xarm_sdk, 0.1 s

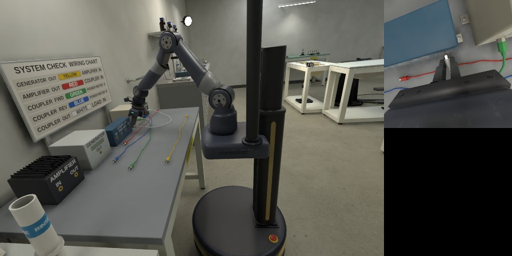R 618 -120 53, 43 1 -90, 1 -100 0, 13. Base. Camera 80 922 444, 15 -91 -38, -99 -11 -10
arm.set_servo_cartesian([618.2, -120.0, 52.7, -179.8, -25.3, 0.3])
arm.set_gripper_position(99)
base.move(0.0, 0.0, 0.0)

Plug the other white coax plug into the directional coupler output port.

arm.set_servo_cartesian([627.5, -120.3, 52.6, -179.9, -25.8, 0.3])
arm.set_gripper_position(0)
base.move(-0.1, 0.0, 0.0)
